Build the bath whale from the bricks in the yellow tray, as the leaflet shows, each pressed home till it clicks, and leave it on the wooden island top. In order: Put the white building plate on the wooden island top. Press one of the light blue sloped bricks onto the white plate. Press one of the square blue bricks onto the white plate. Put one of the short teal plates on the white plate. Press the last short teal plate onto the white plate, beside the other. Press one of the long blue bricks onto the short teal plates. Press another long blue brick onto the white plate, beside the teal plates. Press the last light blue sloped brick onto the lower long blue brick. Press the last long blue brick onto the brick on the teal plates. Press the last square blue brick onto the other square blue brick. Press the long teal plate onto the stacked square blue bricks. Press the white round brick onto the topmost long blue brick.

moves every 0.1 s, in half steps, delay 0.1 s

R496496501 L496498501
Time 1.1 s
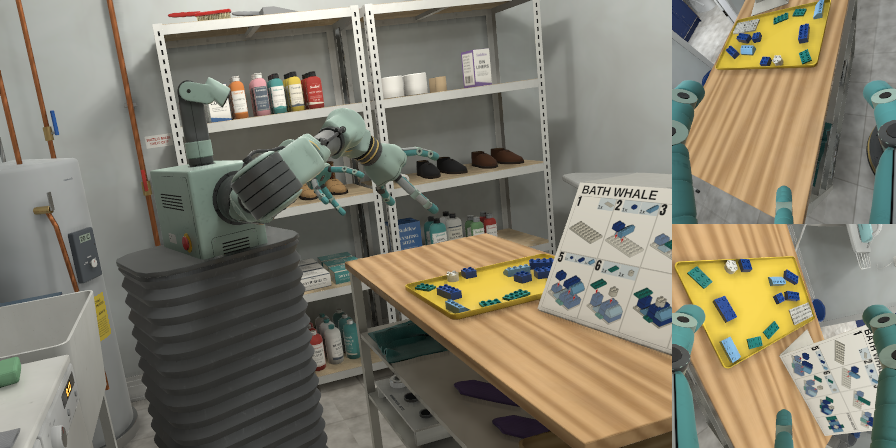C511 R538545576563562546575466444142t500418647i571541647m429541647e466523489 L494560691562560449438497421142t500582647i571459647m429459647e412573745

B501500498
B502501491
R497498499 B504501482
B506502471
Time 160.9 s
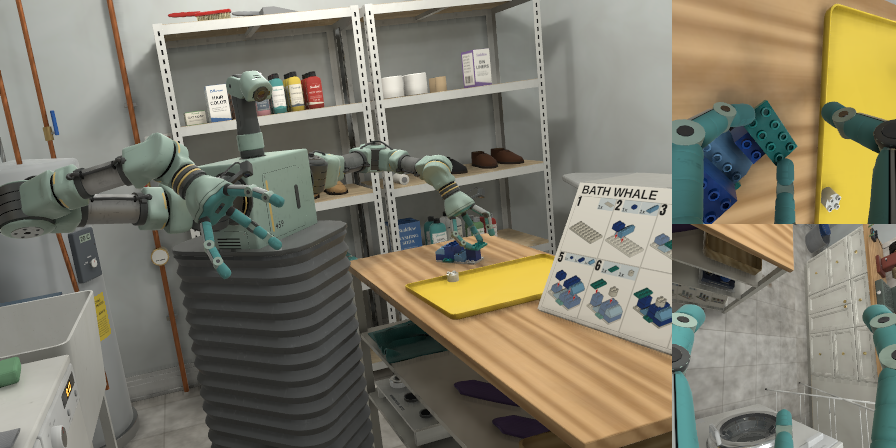C511 R460545493569562463482466408142t500418647i571541647m429541647e351522518 L589603677538587469568451445066t500546647i534482646m466482647e522540748

L498504501i490494500m509498500
L498502501
L498498501
L498498501
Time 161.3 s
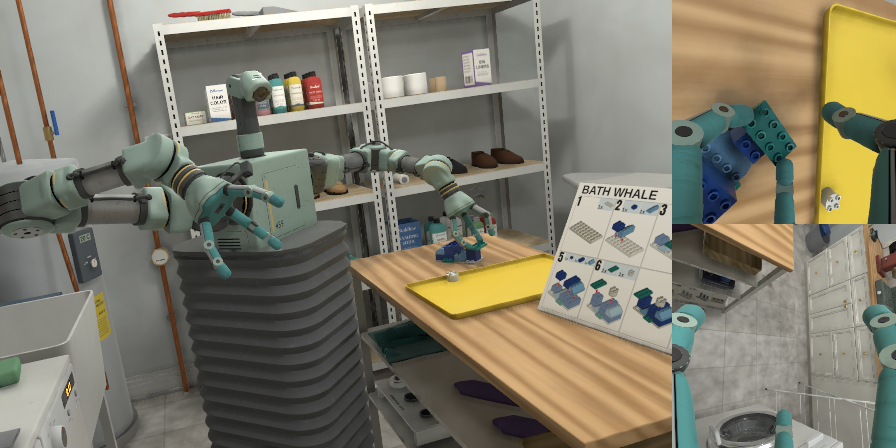C511 R460545493569562464482466408142t500418647i571541647m429541647e351522518 L589603677538587469567451445067t500546647i535481647m466481647e522540748

L496498501
hold
L496500501
hold
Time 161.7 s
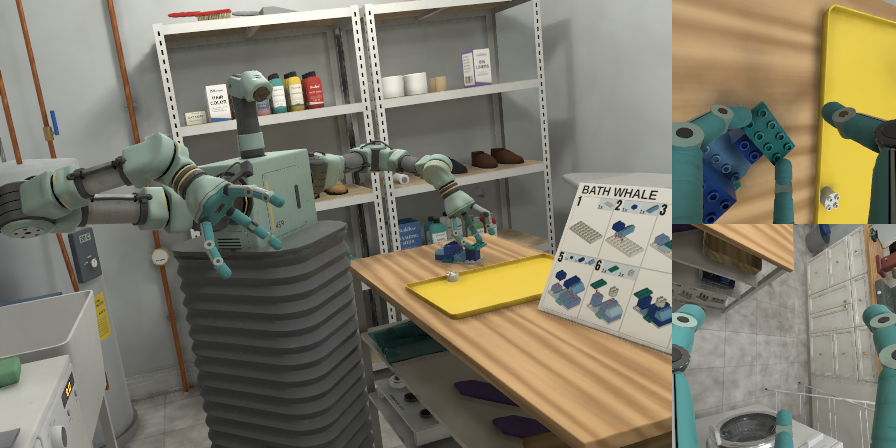C511 R460545493569562463482466408142t500418647i571541647m429541647e351522518 L589603677538587469567451445068t500546647i534478647m466480648e522540748

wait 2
Li508495500m492495500
Li512493500m488493500
Li513493500m487493500
Li507497499m494497499
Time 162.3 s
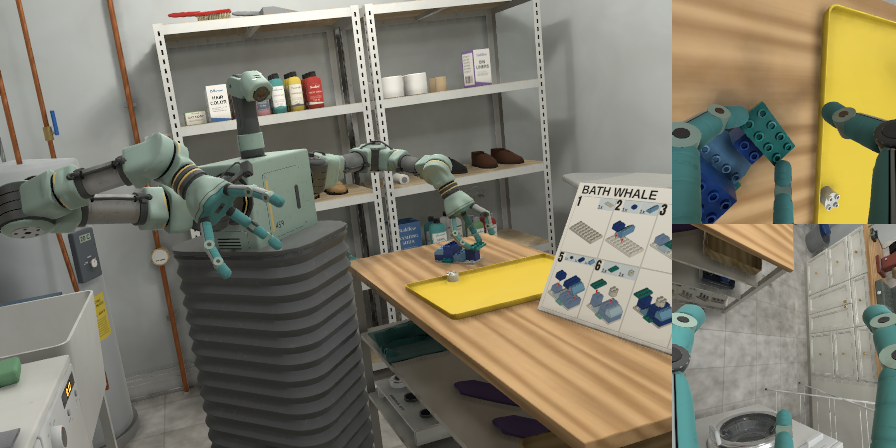C511 R460545493569562464482466408142t500418647i571541647m429541647e351522518 L589603677538587469568451445076t500546647i539475647m461476648e522540748

Li499502499m502502499
Li496504500m505503499
Li496504500m504503500
Lm502502500
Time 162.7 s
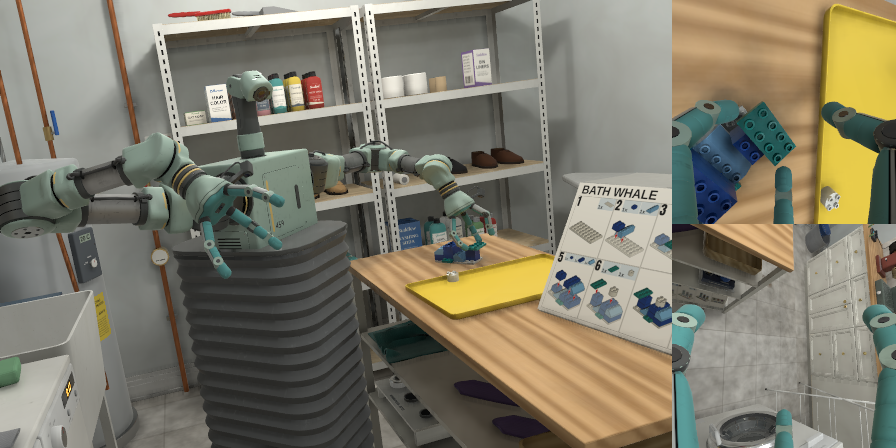C511 R460545493569562463482466408142t500418647i571541647m429541647e351522518 L589603677538587469568451445082t500546647i543474647m457475647e522540748

hold
Li499501500
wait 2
L497482497499502498500t500492500i493504500m507504500
L492470490500504500500t500488500i490506500m511506500
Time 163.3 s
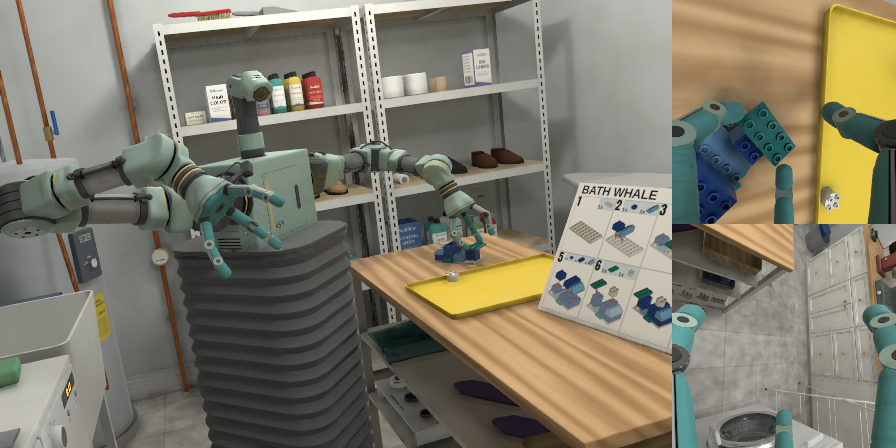C511 R460545493569562463482466408142t500418647i571541647m429541647e351522518 L589603677538587469568451445077t500546647i541476647m459477647e522540748

L477464470500516500500t500488500i490506500m511506500
L462474446503528501500t500489500i489506500m511506500
L448490424503540503500t500494500i495503500m505503500
L440502408503546503500t500496500i495503500m505503500
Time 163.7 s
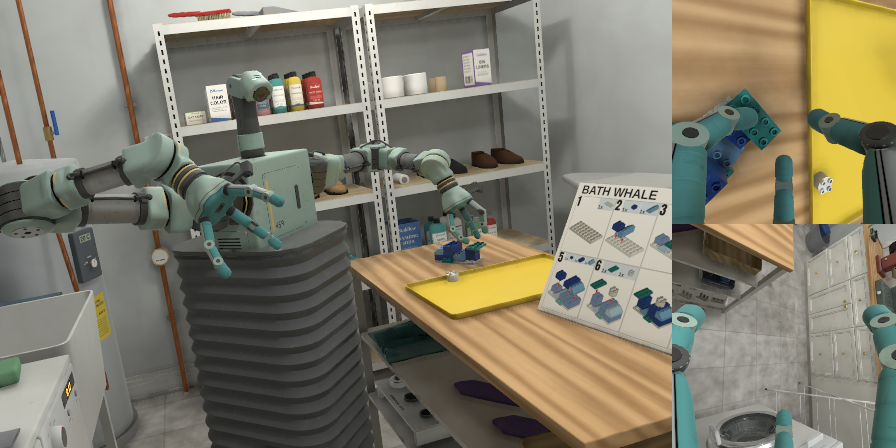C511 R460545493569562463482466408142t500418647i571541647m429541647e351522518 L585598670534588465561452437047t500530647i528484647m473484647e523540747

L434512404504548505500t500497499i497502499m504502499
L431514401503550503500t500493498i491505497m509505497e552512462
L431514401505550502500t500498499i498501499m503502499
L433514402505550502500t500501501i500500501m499500501
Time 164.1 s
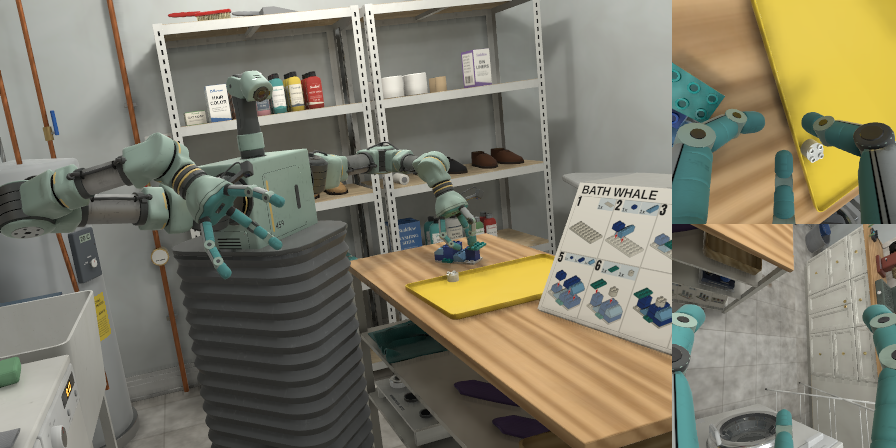C511 R460545493569563463482466408142t500418647i571541647m429541647e351522518 L576600657523589461545454423035t500525646i522487645m478487645e529542743

L437514407505548502500
L443514415503544503500t500502501
L454510432503534501500m499499500
L463508450503526501500
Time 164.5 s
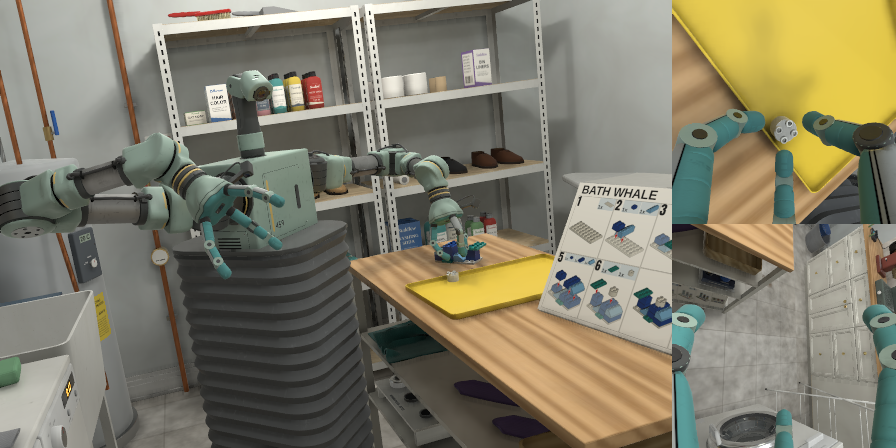C511 R460545493569562464482466408142t500418647i571541647m429541647e351522518 L565603640511590459522457412040t500528647i524486647m476486647e540545732

L478504472
hold
hold
hold
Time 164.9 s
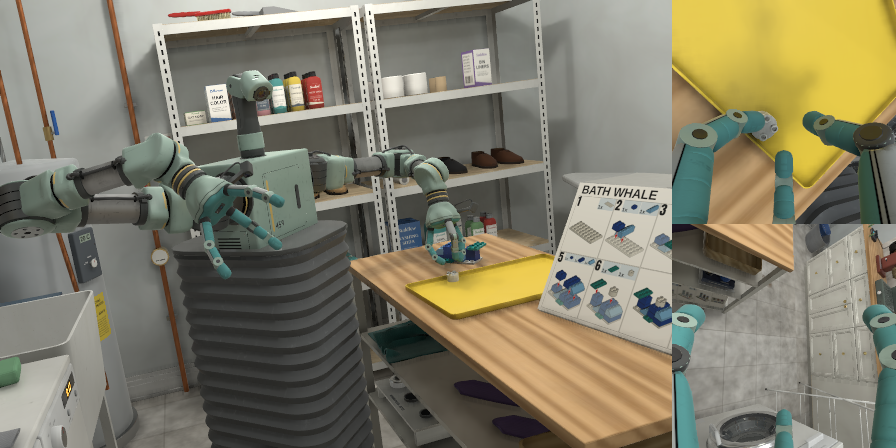C511 R460545493569562464482466408142t500418647i571541647m429541647e351522518 L562603637508591459517458411040t500528647i524486647m476486647e542546729

L498512501
L498524501
L498532501
L498532501
L498530501498500501500
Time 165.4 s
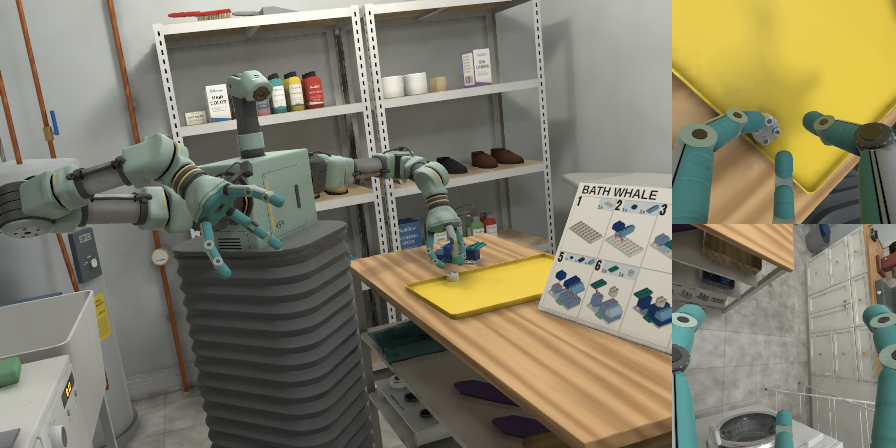C511 R460545493569562463482466408142t500418647i571541647m429541647e351522518 L562607636508591459517458411040t500528647i524486647m476486647e542547729

L498526501
L498520501
hold
hold
